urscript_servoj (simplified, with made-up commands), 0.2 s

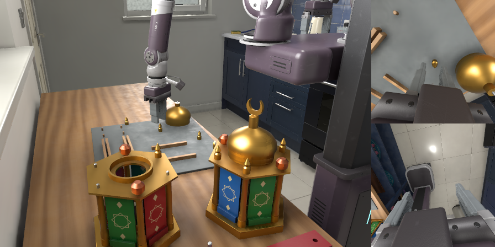R joints 13 2 20 125 0 34 -13, 330 -248 328, 0 0 -100, 0 -100 0, 94. L joints 34 46 43 79 0 12 0, 365 392 62, 0 0 -100, 56 -83 0, 31. Torso joints 861. Base. Camera -602 691 464, 85 -36 -39, -39 -92 0
right: servoj([0.2195, 0.0370, 0.3434, 2.1744, 0.0007, 0.5875, -0.2200])
right: rq_move(0)
left: servoj([0.5892, 0.7966, 0.7574, 1.3727, 0.0042, 0.2118, 0.0037])
left: rq_move(170)
set_torso([0.861])
set_base([0.000, 0.000, 0.0000])

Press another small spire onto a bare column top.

left: servoj([0.5802, 0.8122, 0.7639, 1.3642, -0.0208, 0.1921, 0.0285])
left: rq_move(178)
set_base([0.000, 0.000, -0.0001])
